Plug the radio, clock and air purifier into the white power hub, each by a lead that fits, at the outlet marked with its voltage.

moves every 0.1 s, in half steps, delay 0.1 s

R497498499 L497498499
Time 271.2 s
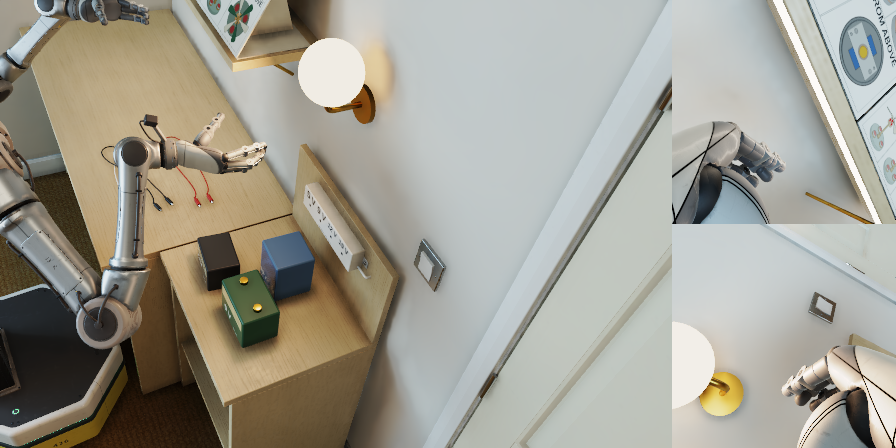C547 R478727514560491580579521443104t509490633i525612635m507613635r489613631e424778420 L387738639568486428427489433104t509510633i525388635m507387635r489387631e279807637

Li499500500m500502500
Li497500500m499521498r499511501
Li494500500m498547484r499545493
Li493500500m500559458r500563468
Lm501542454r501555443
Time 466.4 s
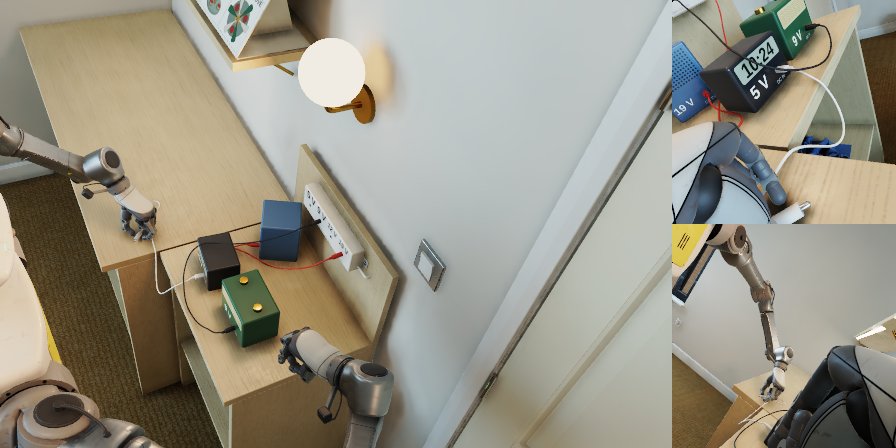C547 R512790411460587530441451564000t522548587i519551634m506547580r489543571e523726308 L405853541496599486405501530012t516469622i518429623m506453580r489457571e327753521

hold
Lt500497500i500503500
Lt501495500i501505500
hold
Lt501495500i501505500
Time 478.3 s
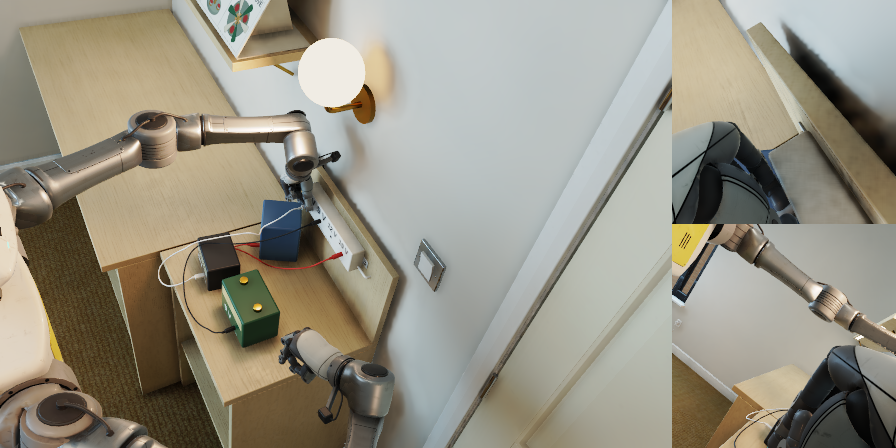C547 R512790411460587530441451564000t522548587i519551634m506547580r489543571e523725308 L520800532529592473541463417000t518458622i519438623m507452568r489453560e429736511

Li500499500
Lt500501499
Lt500501500i500500499
Lt500503500i500498499
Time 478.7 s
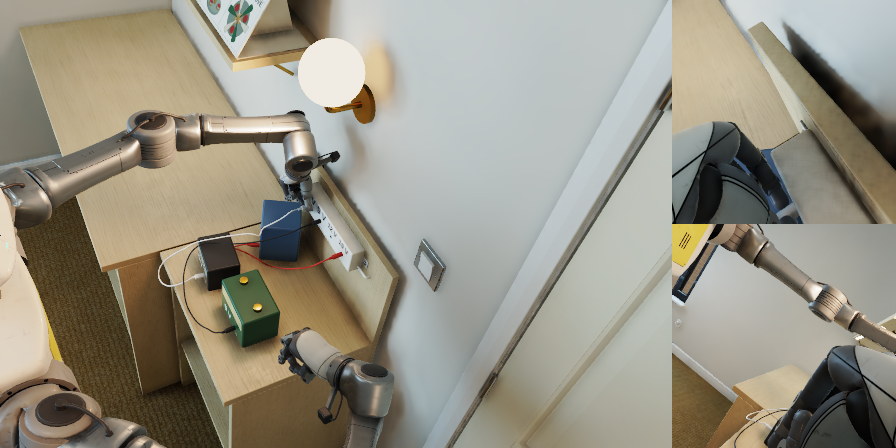C547 R512790411460587530441451564000t522548587i519551634m506547580r489543571e523725308 L520800532529592473541463417000t518460622i519436623m507452568r489453560e429736511

Lt498509500i499493499m500501504r500502503
Lt499510500i499491500m500501507r500503507
Lt499507500i499494501m500502508r500503507
Li500499501m500500507r500501507
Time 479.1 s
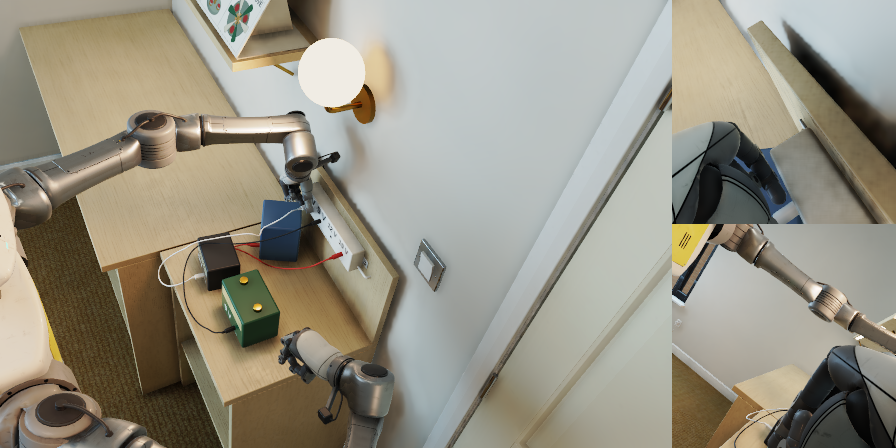C547 R512790411460587530441451564000t522548587i519551634m506547580r489543571e523725308 L520800532529592473541463417010t517467622i518430622m507453571r489455563e429736511

L498498501i500502501m500500505
L501498502r500500503
Lm500500502
hold
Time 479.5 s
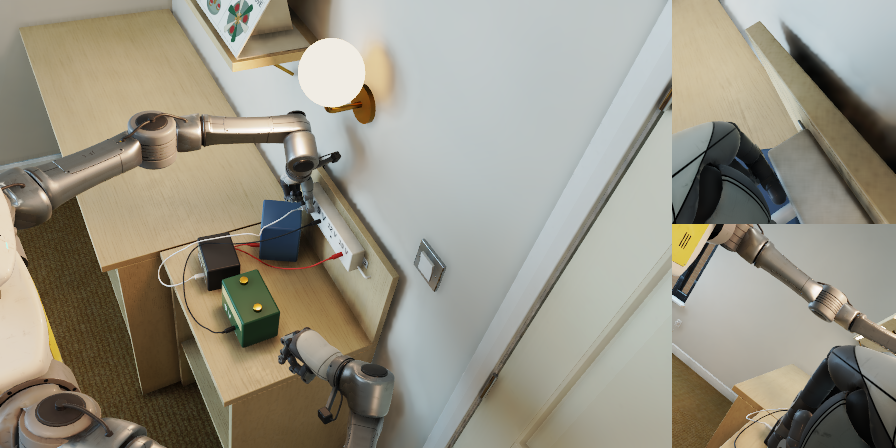C547 R512790411460587530441451564000t522548587i519551634m506547580r489543571e523725308 L520800532529592473541463417012t516470622i518429624m507453579r489456570e430736510

hold
L494496500
L485482500
L474466500
L469458498
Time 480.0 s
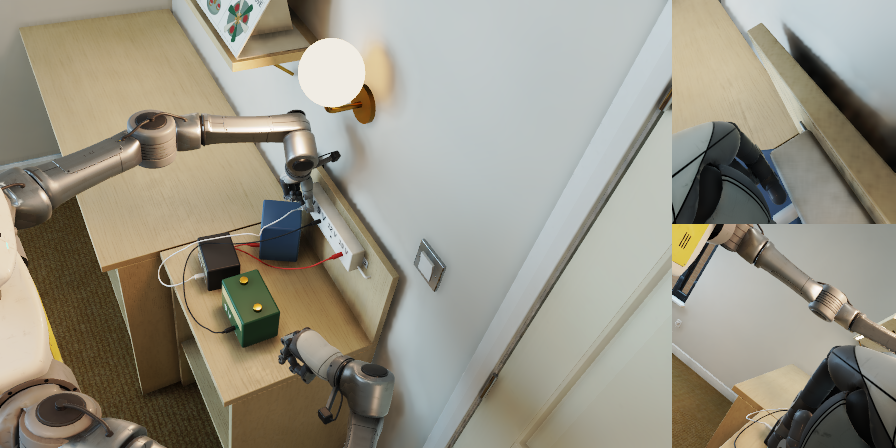C547 R512790411460587530441451564000t522548587i519551634m506547580r489543571e523725308 L519799532529592473541463417012t516470622i518429624m507453580r489456571e428735511

L464460498501502497500
L458462494504508494500
L448466489507512491500
L438472483509518485500
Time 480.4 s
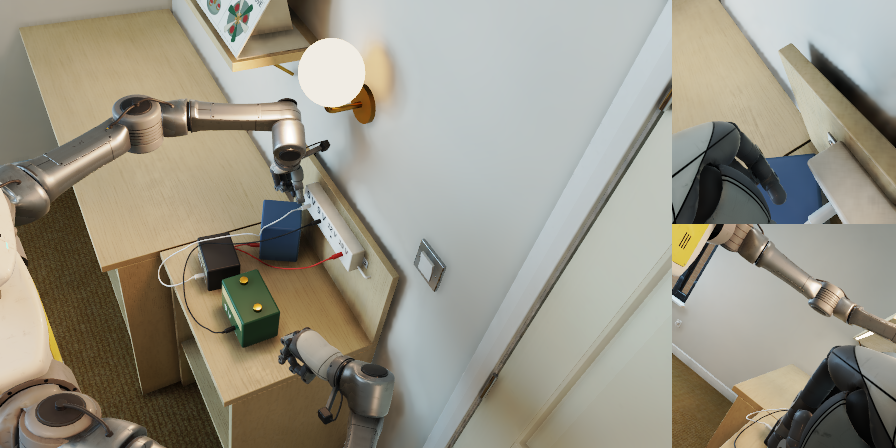C547 R512790411460587530441451564000t522548587i519551634m506547580r489543571e523725308 L512791532531592475538464415012t516470622i518429624m507453580r489456571e419731518

L431478479512522482500
L427480476513524479500
L427480476513526479500
L427480476514526481500
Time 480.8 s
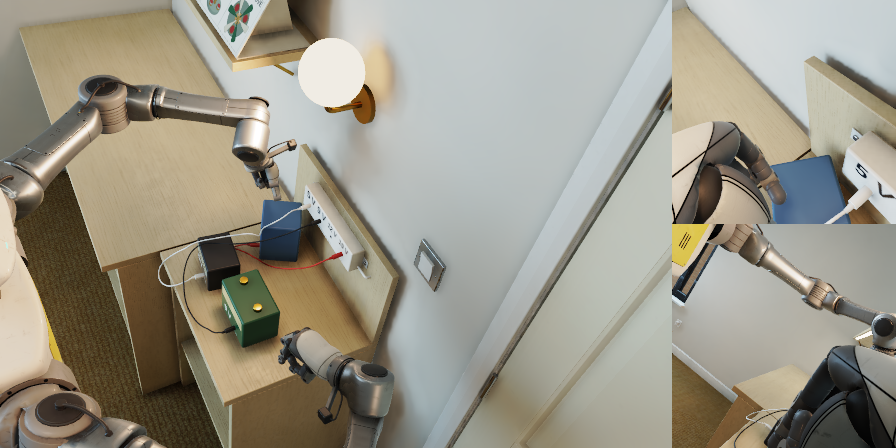C547 R512790411460587530441451564000t522548587i519551634m506547580r489543571e523725308 L499786528539589478520469407012t516470622i518429624m507453580r489456571e398727528

L432480477514524481500
L441484479510520483500
L455486482508516488500
L475492491504508494500
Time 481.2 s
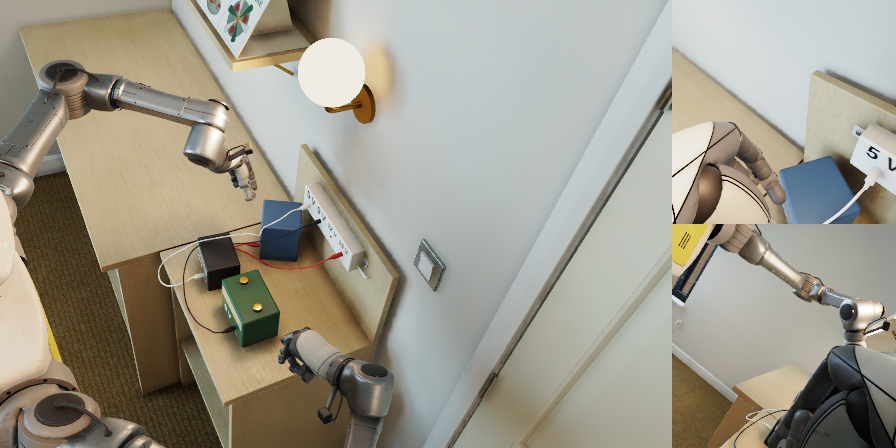C547 R512790411460587530441451564000t522548587i519551634m506547580r489543571e523725308 L485782523548585480500478403012t516470622i518429624m507453580r489456571e378724532

L492498497
hold
L499500498
L493498499t500502500i500498500
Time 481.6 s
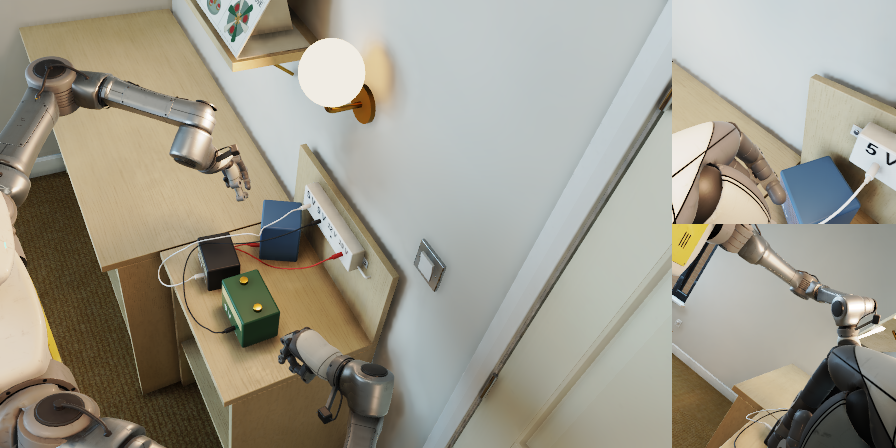C547 R512790411460587530441451564000t522548587i519551634m506547580r489543571e523725308 L482781522550584480496479402012t516470622i518429624m507453580r489456571e373723532

L474496500499502498500t499505500i499495500
L454494504500502496500t499509500i499491499
L433492506499502492500t498511501i498490500
L418492506499502492500t498511504i499489504
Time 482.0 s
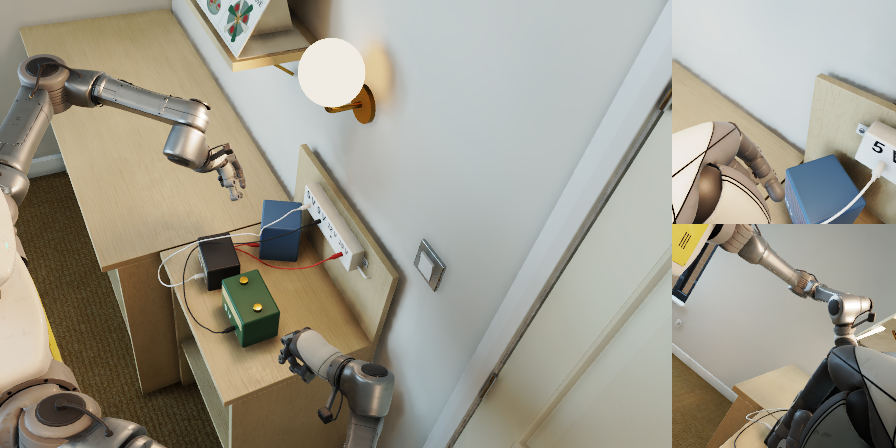C547 R512790411460587530441451564000t522548587i519551634m506547580r489543571e523725308 L479781522550584480495479402017t516473622i517426624m507453580r489456571e368722532

L410494508499502492500t497511508i499489508
L410494508499502492500t497514510i500490510
L412494507499502492500t498510507i501491507
L411492505499502492500t498512504i501490504
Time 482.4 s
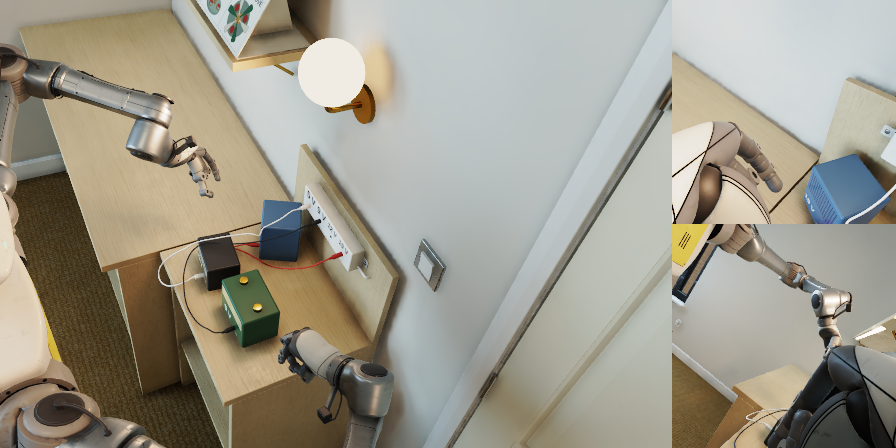C547 R512790411460587530441451564000t522548587i519551634m506547580r489543571e523725308 L460780524556580479492479402042t512489630i516409631m507453580r489456571e347716529

L411492505499504492500t498509501i500489501
L412492507498504490500t498510500i499489500
L414494506499502492500t499508500i500492500
L420494506497502493500t499508499i500492499
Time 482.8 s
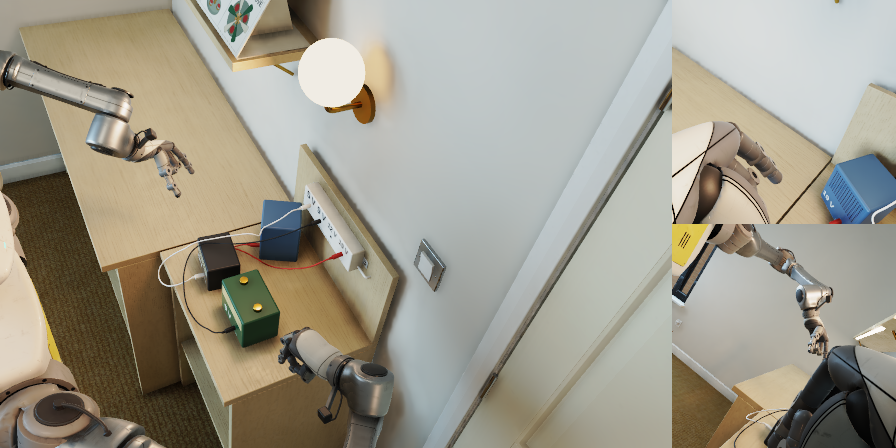C547 R512790411460587530441451564000t522548587i519551634m506547580r489543571e523725308 L441778526561576477489480403061t510502634i516396635m507453580r489456571e326706519

L437496505498502494500
L456496503500502496500e466480466
L477498501
L491498499
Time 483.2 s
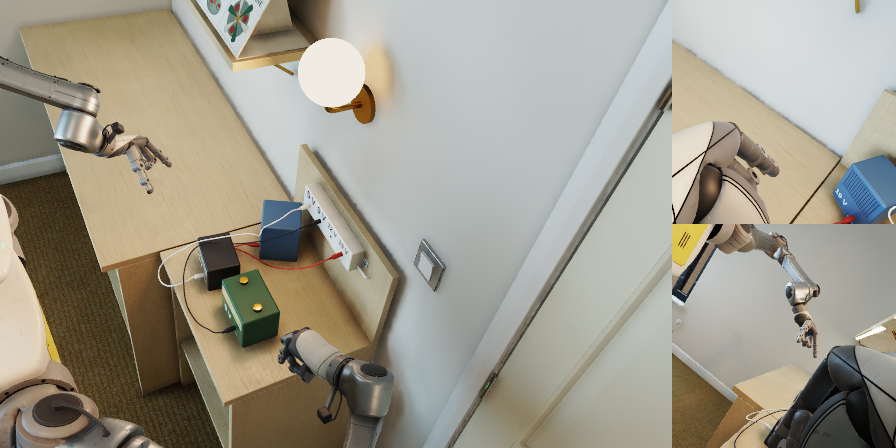C547 R512790411460587530441451564000t522548587i519551634m506547580r489543571e523726309 L427777527564573476487480403073t509509633i516388634m507453580r489456571e315697508

hold
hold
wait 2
L498498496
L500498496
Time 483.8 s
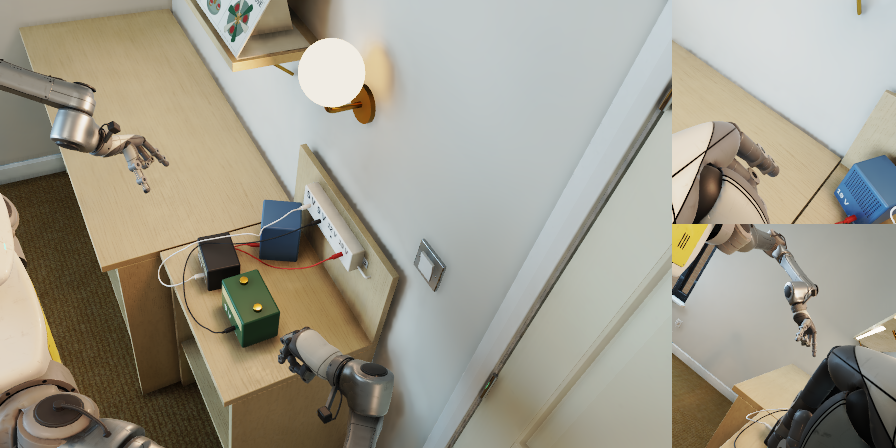C547 R512790411460587530441451564000t522548587i519551634m506547580r489543571e523726308 L426777527564573476487479403073t509510633i516388634m507453580r489456571e314697507

hold
hold
hold
hold
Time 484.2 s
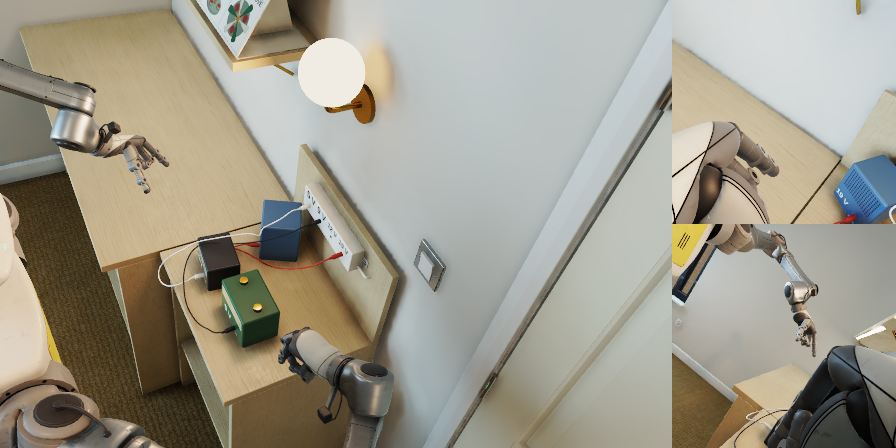C547 R512790411460587530441451564000t522548587i519551634m506547580r489543571e523726308 L427777527564573476487479403073t509510633i516388634m507453580r489456571e314697507

hold
hold
hold
hold
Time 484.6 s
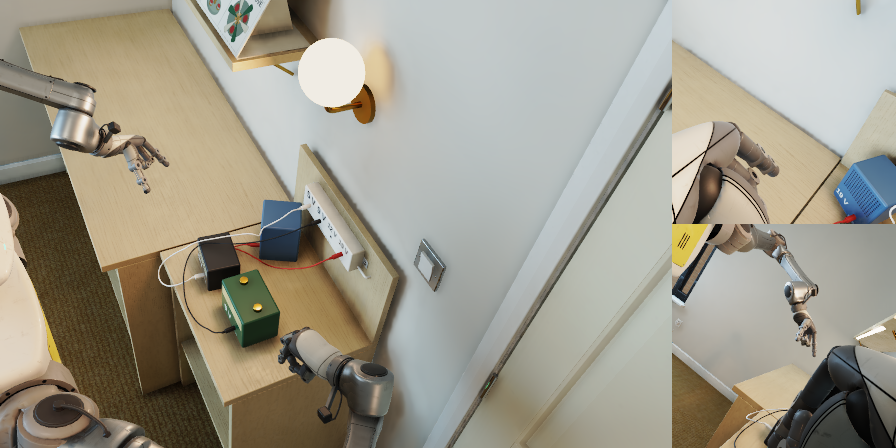C547 R512790411460587530441451564000t522548587i519551634m506547580r489543571e523726308 L427777527564573476487479403073t509510633i516388634m507453580r489456571e314697507

hold
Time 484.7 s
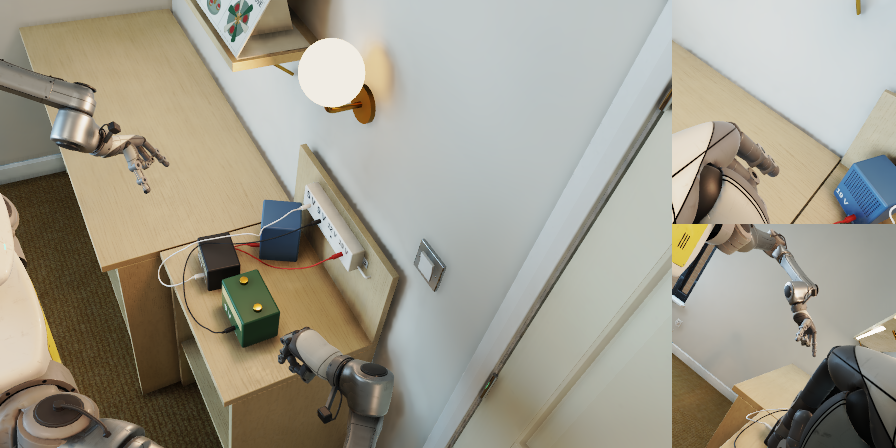C547 R512790411460587530441451564000t522548587i519551634m506547580r489543571e523726308 L427777527564573476487479403073t509510633i516388634m507453580r489456571e314697507

hold
hold
hold
hold
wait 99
done
